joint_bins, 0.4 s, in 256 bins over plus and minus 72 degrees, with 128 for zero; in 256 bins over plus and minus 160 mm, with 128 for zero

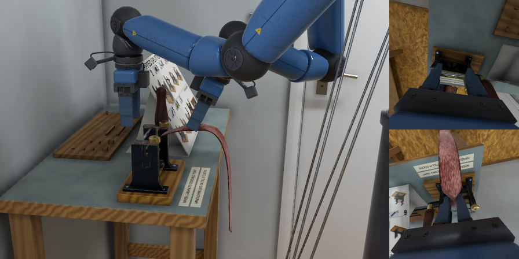R joints -34 -18 130 -15 -94 38, 362 -99 176, 40 -5 -91, 13 99 0, 17. L joints -37 34 70 0 -103 -150, 516 -118 182, 0 0 -100, -13 -99 0, 56. Torso joints 845. Base. Camera 361 943 514, 0 -95 -32, -100 0 1

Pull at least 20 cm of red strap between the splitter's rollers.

129 129 126 128 129 127 43 128 128 128 128 128 128 152 128 128 128 128
